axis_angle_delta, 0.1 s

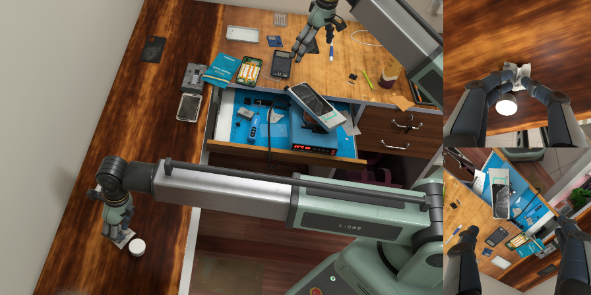R 627 -94 277, 0 0 -100, 0 100 0, 126, tips 0 -75 146, 12 74 147, -12 74 147. L 566 622 27, -1 1 -100, 41 -91 -1, 12, tips 0 15 145, 12 -14 146, -12 -14 146. Camera -1 872 1086, 45 -46 -76, -63 -77 9

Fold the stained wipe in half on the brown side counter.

right position: 0.0 0.0 0.0; rotation: 0.54 0.83 -0.15 0.1
left position: 0.0 -0.1 -0.1; rotation: -0.05 -0.05 -1.00 1.3; gripper: 4.1; thumb: 0.0 1.6 0.0; index: 0.0 -1.6 0.0; middle: 0.0 -1.6 0.0
